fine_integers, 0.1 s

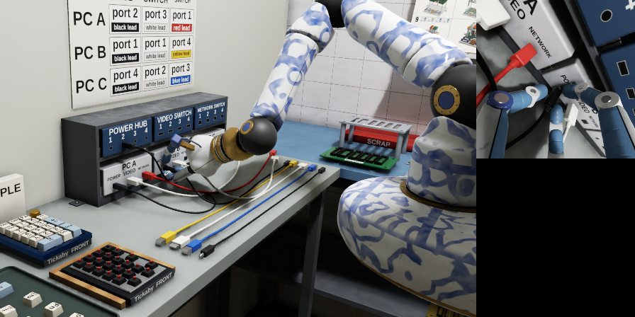R 625 69 40, 89 -4 -46, 20 -87 44, 24, tips 0 -20 147, 17 10 147, -16 10 146. Base. Camera -36 862 383, 50 -82 -29, -84 -54 6
62484,6944,4020,23945,5898,14349,2357,0,-2047,14653,1712,978,14675,-1630,1008,14626,0,0,0

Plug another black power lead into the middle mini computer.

61194,6894,3783,23277,6365,15406,2785,0,-2105,14658,1752,998,14692,-2161,1101,14731,-22,-2,0
